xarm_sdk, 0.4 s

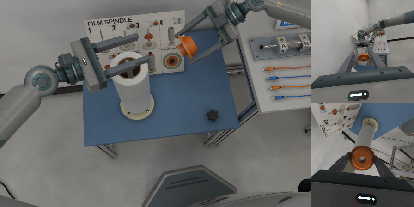R 613 -16 370, -14 81 -56, -92 -31 -22, 93. L 547 146 520, 27 -95 -17, -96 -25 -11, 60. Camera 180 165 1096, 33 -5 -94, -19 -98 -1
right.set_servo_cartesian([613.5, -15.9, 369.6, -158.6, 52.6, -54.0])
right.set_gripper_position(617)
left.set_servo_cartesian([546.6, 146.1, 520.0, -147.0, -78.0, -107.7])
left.set_gripper_position(397)

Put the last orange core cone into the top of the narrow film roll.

right.set_servo_cartesian([583.3, 42.0, 459.6, -133.8, 69.4, -30.5])
right.set_gripper_position(577)
left.set_servo_cartesian([545.9, 145.3, 519.7, -147.8, -78.4, -106.9])
